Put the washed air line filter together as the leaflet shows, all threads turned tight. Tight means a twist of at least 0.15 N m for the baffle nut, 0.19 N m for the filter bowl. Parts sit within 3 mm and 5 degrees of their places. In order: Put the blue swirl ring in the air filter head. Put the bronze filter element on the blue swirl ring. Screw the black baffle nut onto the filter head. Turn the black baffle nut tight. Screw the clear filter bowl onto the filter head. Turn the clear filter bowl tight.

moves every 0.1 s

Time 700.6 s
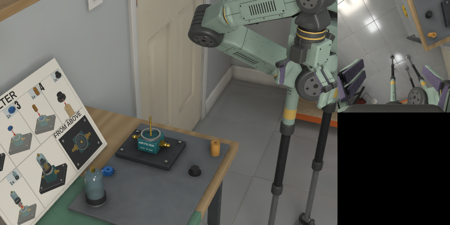C533 R577649506500600500437500578120e525631566

hold
B500501499
B501504496
B502508493
B504513489
B505517485
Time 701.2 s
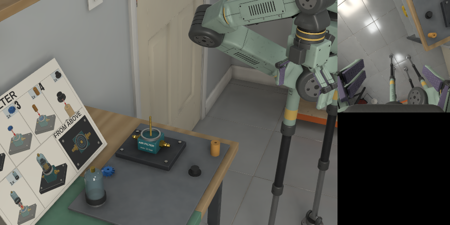C533 R577649505500600500439500579120e525631566

B506520482
B507524479
B508528475
B508531472
B509533470
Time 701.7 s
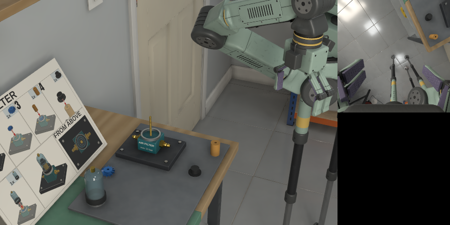C533 R573649498500600500445500584120e527631563

B511536467
B512538465
B512541463
B512542463
B513543462
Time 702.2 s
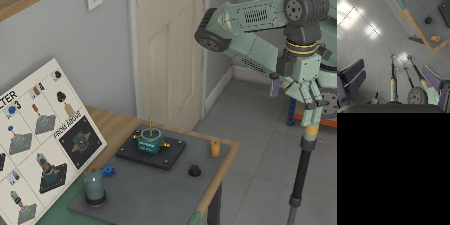C533 R567649488500600500457500590120e530631559

B513544460
B513544460
B514544460
B513543461
B513543461
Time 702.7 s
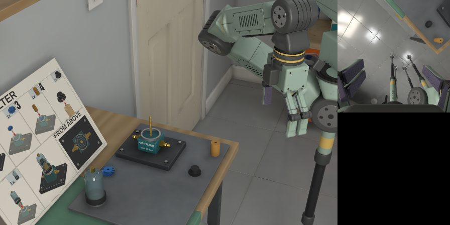C533 R558649478500600500471500596120e532631554

B512541463
B512540464
B511538466
B510535469
B509532471
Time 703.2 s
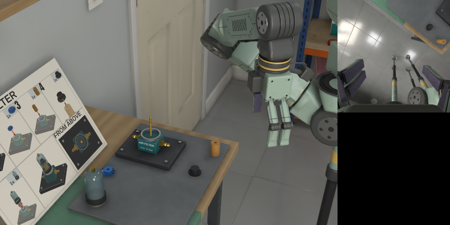C533 R550649470500600500484500599120e534631549

B509530473
B508526476
B507523479
B505519483
B504515486
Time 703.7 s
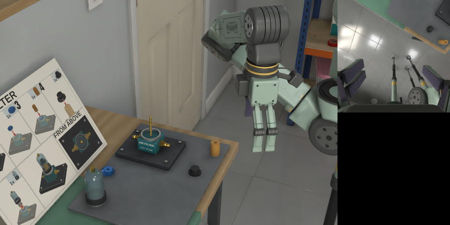C533 R543649466500600500492500600120e534631546

B503511490
B502507494
hold
hold
hold
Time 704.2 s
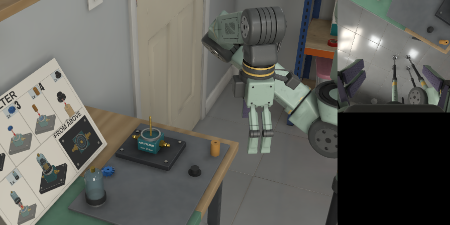C533 R542649465500600500494500600120e534631545

hold
hold
R494504504500505500460
R486508508500510500460
R477513513500515500460
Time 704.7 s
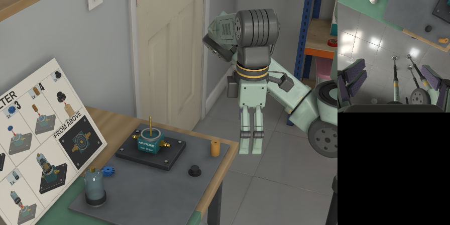C533 R538652468500600500504500600113e535632547

R471517517500518500460
R466519521500519500460
R463521522500519500460
R463521522500519501463
R463521522500520501500e516501519
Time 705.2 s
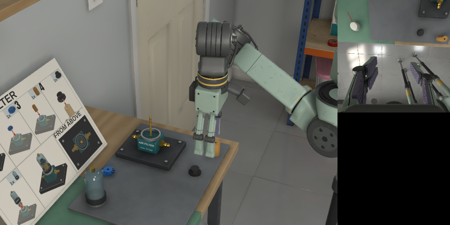C533 R519663479501600500539500592069e538639557

R463521522500520501500e520492517
R463520522500519501500e514496513
R463520521500519501500
R462521521500519501500
R463521522500519501500
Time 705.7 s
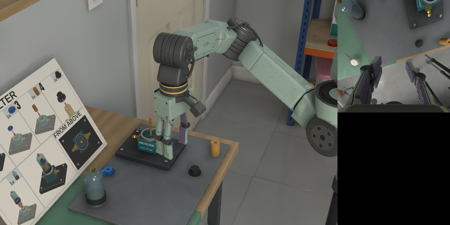C533 R499674490501600500569500572056e544639564

R463521521500519501500
R462521521500520501500
R463521521500519501500
R463522521500519501500
R463522521500520501500
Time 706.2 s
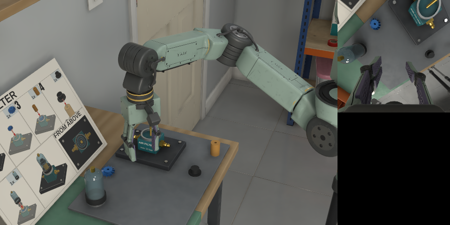C533 R479686502501600500591500542056e542644565

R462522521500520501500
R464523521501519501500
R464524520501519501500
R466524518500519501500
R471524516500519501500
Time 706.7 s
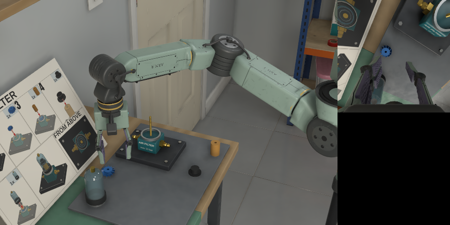C533 R460699513501600500600499507056e536650561

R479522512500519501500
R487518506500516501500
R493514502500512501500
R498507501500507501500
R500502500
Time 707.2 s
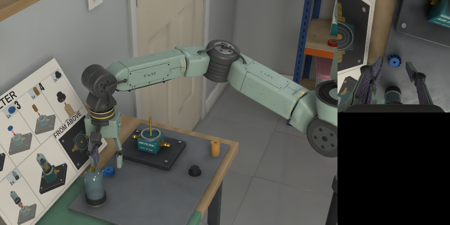C533 R455707516500600500599500484056e534654560

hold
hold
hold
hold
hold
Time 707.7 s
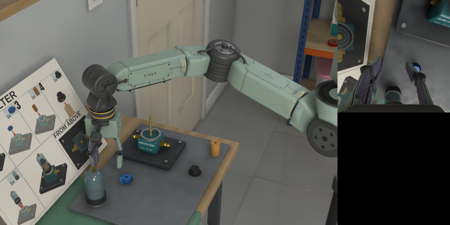C533 R455707516500600500599500484056e534654560

hold
hold
R506499496
R514499491
R523498485
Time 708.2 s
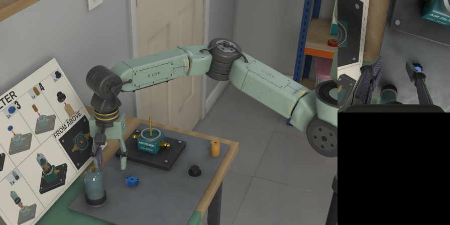C533 R459706513500600500599500484056e535654561

R529498482
R529499483
R526503485
R517507489
R510509493
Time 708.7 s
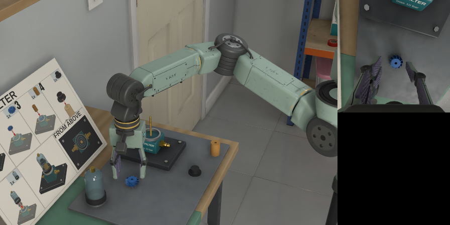C533 R472708506499600500599501484056e539652566

R504510497
R501509500500500500491
R500507500
R500505500
hold
